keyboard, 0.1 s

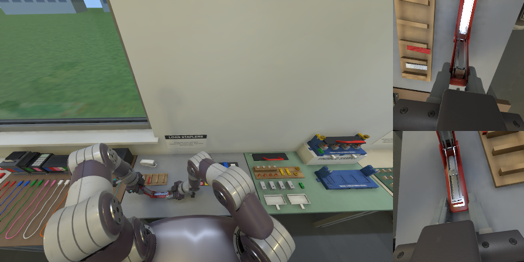R -175 876 310, -73 68 -1, -2 -2 100, 33. L -321 780 304, 8 100 1, 3 1 -100, 29. Base. Camera 894, 0 70 71, 100 0 0

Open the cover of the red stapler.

R> x33 L> a13 f13 s1 j1 x2
